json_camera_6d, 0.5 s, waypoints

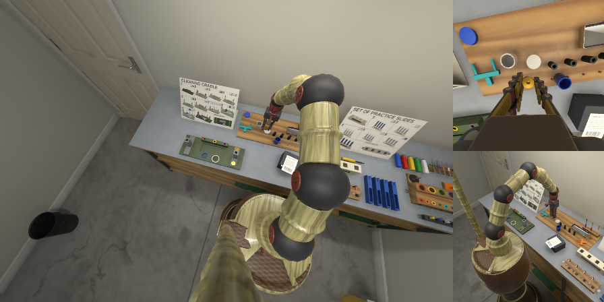R 278 -165 1051, 0 39 92, 92 36 -15, 25. Base. Camera 1016, 0 -39 -92
{"arm": {"position": [0.278, -0.165, 1.051], "rotation": [0.388, -0.850, 0.355, 0.922, 0.358, -0.149], "gripper": 0.025}, "base": [0.000, 0.000, 0.000]}

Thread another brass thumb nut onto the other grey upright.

{"arm": {"position": [0.151, -0.138, 1.029], "rotation": [-0.458, -0.820, 0.344, 0.889, -0.418, 0.186], "gripper": 0.017}, "base": [0.000, 0.000, 0.000]}
